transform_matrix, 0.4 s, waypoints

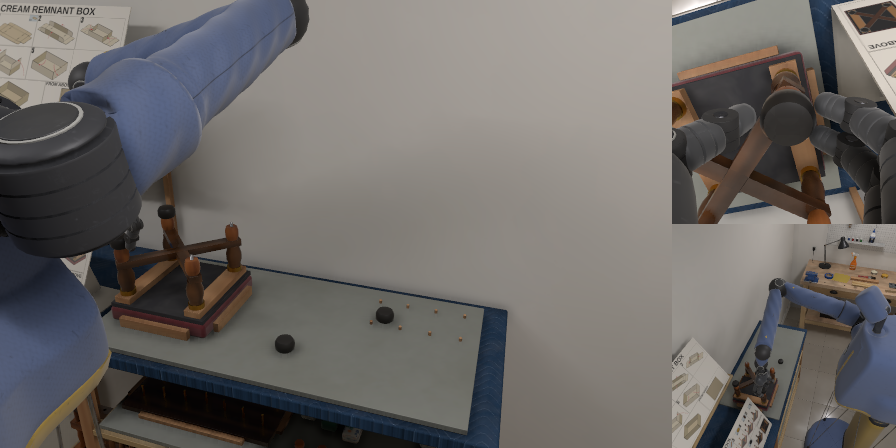R 606 160 229, -1 0 -100, 31 95 0, 46, tips 0 -35 176, 15 34 178, -15 34 177. Base. Camera -352 -666 801, 87 27 -41, 30 -95 1
matrix: -0.951 0.308 -0.007 0.606 0.309 0.951 -0.001 0.160 0.006 -0.003 -1.000 0.229; gripper: 0.046; thumb: 0.000 -0.035 0.176; index: 0.015 0.034 0.178; middle: -0.015 0.034 0.177
base: 0.000 0.000 0.000

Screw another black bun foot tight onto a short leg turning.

matrix: -0.888 -0.459 -0.012 0.607 -0.459 0.888 0.002 0.160 0.010 0.007 -1.000 0.229; gripper: 0.051; thumb: 0.000 -0.037 0.176; index: 0.015 0.036 0.178; middle: -0.015 0.036 0.177
